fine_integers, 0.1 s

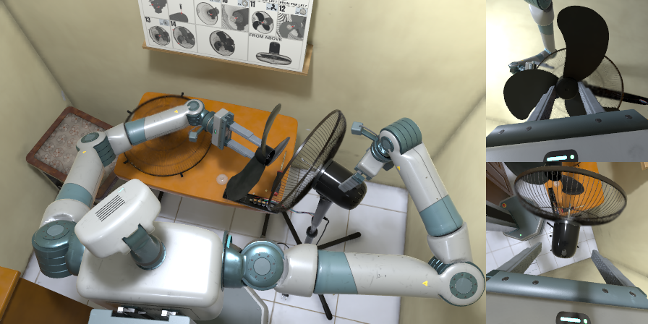R 375 -489 1138, 14 16 -98, 82 -57 3, 128. L 472 -206 1027, -53 -84 7, -31 12 -94, 58. Base. Camera -163 -246 2259, 43 6 -90, 8 -100 -3
37532,-48939,113793,-26991,-14265,-3095,12800,47242,-20621,102685,-2044,-17884,17330,5776,0,0,0

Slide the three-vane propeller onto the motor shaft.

36826,-49464,107358,-26967,-14102,-2740,12800,46066,-26223,101377,-2638,-18837,16786,4763,-5,-8,-1
